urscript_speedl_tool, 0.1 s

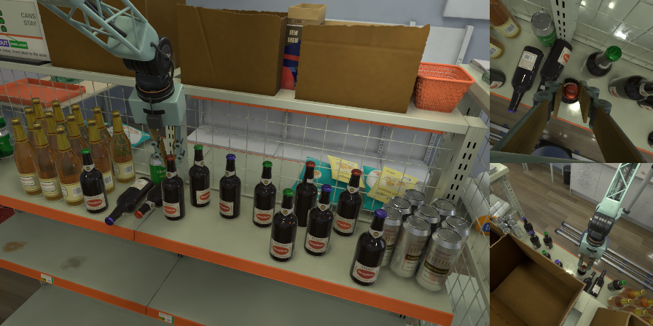R -200 487 884, 2 95 31, 100 0 -8, 29. Base. Camera 1668, 2 49 87, 100 -4 0

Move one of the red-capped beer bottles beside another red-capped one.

speedl(in_tool([0.000, 0.000, 0.000, 0.00, 0.00, 0.00]), a=5)
rq_move(180)
set_base([0.000, 0.000, 0.00])
